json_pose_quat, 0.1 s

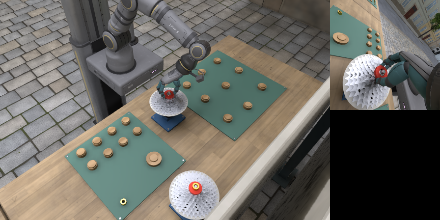R 429 -37 157, 0 -1 -100, -60 -80 1, 32, tips 11 17 104, 21 61 105, 6 62 105. Base. Camera 915 -550 892, -45 46 -77, 70 71 1
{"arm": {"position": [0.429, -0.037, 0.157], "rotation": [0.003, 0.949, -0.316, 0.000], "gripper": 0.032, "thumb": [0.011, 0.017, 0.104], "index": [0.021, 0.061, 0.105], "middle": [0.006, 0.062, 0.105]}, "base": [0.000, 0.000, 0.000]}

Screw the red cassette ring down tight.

{"arm": {"position": [0.430, -0.038, 0.156], "rotation": [0.003, 0.931, -0.365, 0.000], "gripper": 0.017, "thumb": [0.020, 0.050, 0.091], "index": [0.018, 0.043, 0.100], "middle": [0.005, 0.044, 0.099]}}
